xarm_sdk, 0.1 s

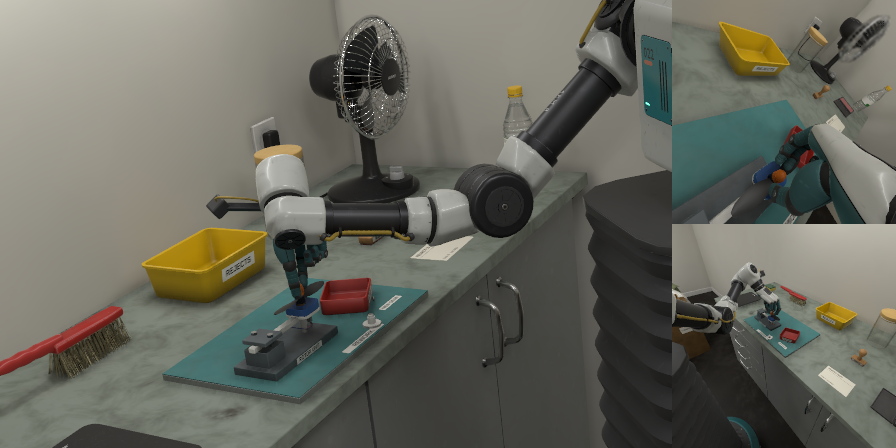R 551 -294 106, 0 0 -100, -22 -97 0, 24, tips 15 27 125, 23 67 125, 7 66 125, -10 40 66, -22 39 60. Base. Camera 709 1344 742, -13 -94 -31, -97 18 -14
arm.set_servo_cartesian([551.5, -294.4, 106.1, -179.8, -0.2, -13.0])
arm.set_gripper_position(215)
arm.move_thumb(15.1, 27.2, 124.5)
arm.move_index(23.5, 66.7, 125.4)
arm.move_middle(6.6, 66.3, 124.8)
arm.move_ring(-10.0, 40.0, 66.3)
arm.move_little(-21.6, 38.9, 59.6)
base.move(0.0, 0.0, 0.0)

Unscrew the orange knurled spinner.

arm.set_servo_cartesian([550.8, -294.5, 106.2, -180.0, 0.3, -26.3])
arm.set_gripper_position(218)
arm.move_thumb(15.4, 26.6, 124.0)
arm.move_index(23.6, 66.9, 125.6)
arm.move_middle(6.6, 66.2, 124.8)
arm.move_ring(-10.0, 39.9, 66.0)
arm.move_little(-21.4, 38.9, 59.7)
base.move(-0.1, 0.0, 0.0)
